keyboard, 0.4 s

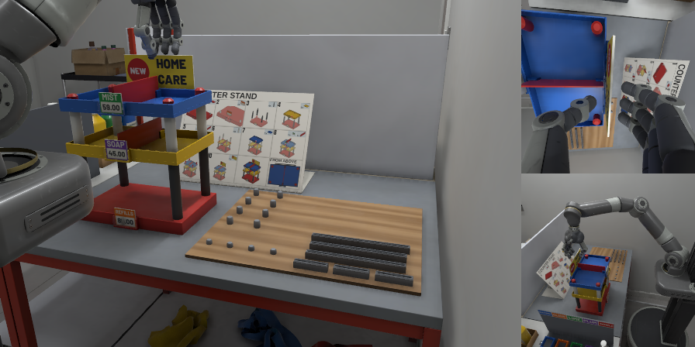R -261 75 1204, 2 100 9, 33 -9 94, 40, tips 0 -32 176, 30 30 178, 0 31 178, -30 31 178. Base. Camera 491, 0 33 94, 100 1 0

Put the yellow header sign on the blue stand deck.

> d31 r23 s63
